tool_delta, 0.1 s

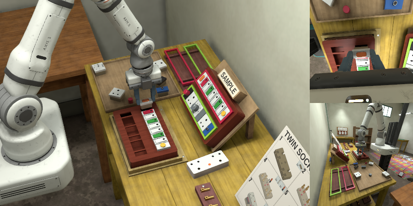R -96 1132 1337, 0 100 1, 96 0 29, 42. Base. Camera 1225, -4 65 76, 100 6 0

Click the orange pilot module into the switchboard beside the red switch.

R500500506500500501490 B500500500
